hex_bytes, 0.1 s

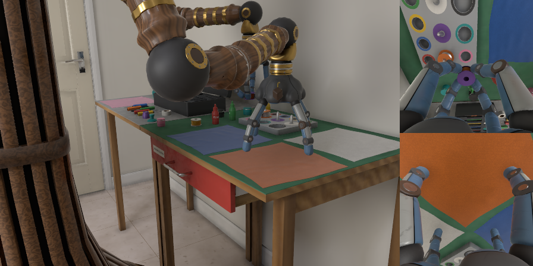R 211 275 936, 0 100 0, -49 0 87, 195, tips 0 -110 179, 109 0 179, 0 109 179, -109 0 179. L 176 200 1287, -1 100 0, -30 -1 -95, 33, tips 0 26 178, 27 0 178, 0 -27 178, -26 0 179. Base. Camera 1134, -1 26 97, 100 3 0

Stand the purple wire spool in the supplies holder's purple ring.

8008008008008008000008008008008008008008008008008008008008F181D7FD80A80D7D9E74800800800800800800800800800800800800800800800
